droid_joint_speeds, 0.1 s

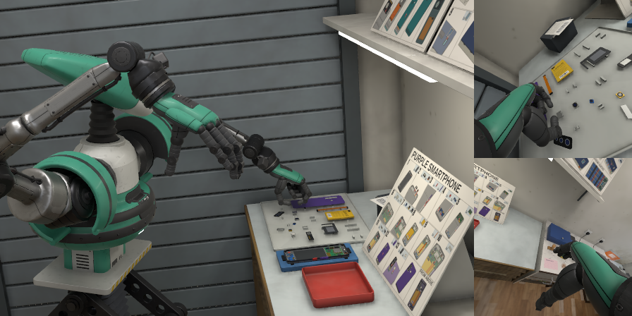R joints 20 118 20 94 -65 83 -167, 414 -413 1301, 0 0 -100, 100 0 0, 96, tips 15 -12 123, 21 106 124, 4 106 125, -13 107 122, -28 104 102. L joints 45 115 -72 111 79 -19 30, 363 561 881, 1 -1 -100, -96 -28 -1, 9, tips 17 -30 106, 17 -65 108, 6 -44 74, -10 -41 66, -21 -39 59. Torso joints 256. Base. Camera 797 -1554 1650, -26 93 -27, 96 25 -9

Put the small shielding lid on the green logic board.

[-0.01, 0.01, 0.00, 0.00, 0.00, 0.00, 0.00, 0.00, 0.000, 0.000, 0.000, 0.000, 0.000, 0.000, 0.000, 0.000, 0.000, 0.000, 0.000, 0.000, 0.000, 0.000, 0.000, 0.00, -0.01, 0.00, -0.01, 0.01, 0.00, -0.01, 0.90, 0.000, 0.000, 0.000, 0.000, 0.000, 0.000, 0.000, 0.000, 0.000, 0.000, 0.000, 0.000, 0.000, 0.000, 0.000, 0.000, 0.000, 0.000, 0.00]
